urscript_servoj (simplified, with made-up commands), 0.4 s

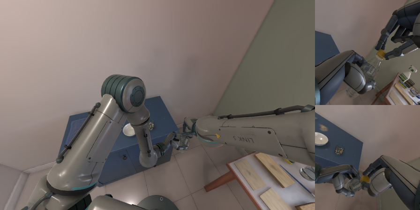R joints 170 0 24 136 75 11 -75, 438 -49 250, 1 0 -100, 97 25 1, 17, tips 15 30 121, 24 60 122, 4 63 123, -8 28 64, -17 31 57. L joints 121 -8 16 128 -50 93 39, 438 -59 164, 17 -93 -31, -98 -17 0, 39, tips 15 -19 122, 21 -74 123, 4 -72 123, -13 -74 119, -28 -71 108. Torso joints 832. Camera 129 20 725, 69 17 -71, 25 -97 0
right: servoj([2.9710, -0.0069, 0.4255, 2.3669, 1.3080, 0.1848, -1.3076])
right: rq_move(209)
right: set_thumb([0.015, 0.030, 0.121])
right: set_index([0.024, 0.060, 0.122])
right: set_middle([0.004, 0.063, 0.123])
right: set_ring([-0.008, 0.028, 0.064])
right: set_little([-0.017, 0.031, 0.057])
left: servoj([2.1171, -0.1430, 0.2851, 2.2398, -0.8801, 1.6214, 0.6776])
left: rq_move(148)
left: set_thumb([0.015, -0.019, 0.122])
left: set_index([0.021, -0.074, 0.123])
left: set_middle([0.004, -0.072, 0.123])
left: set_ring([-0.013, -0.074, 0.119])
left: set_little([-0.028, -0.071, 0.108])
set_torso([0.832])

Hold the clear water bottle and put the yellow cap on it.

right: servoj([2.7893, 0.0565, 0.6763, 2.2478, 1.5193, 0.9454, -1.3021])
right: rq_move(250)
right: set_thumb([0.018, 0.056, 0.110])
right: set_index([0.022, 0.047, 0.118])
right: set_middle([0.005, 0.045, 0.114])
right: set_ring([-0.008, 0.028, 0.063])
left: servoj([2.1169, -0.1434, 0.2836, 2.2419, -0.8833, 1.6303, 0.6737])
left: rq_move(189)
left: set_thumb([0.018, -0.050, 0.112])
left: set_index([0.020, -0.064, 0.122])
left: set_middle([0.005, -0.057, 0.118])
left: set_ring([-0.011, -0.069, 0.119])
left: set_little([-0.028, -0.070, 0.108])
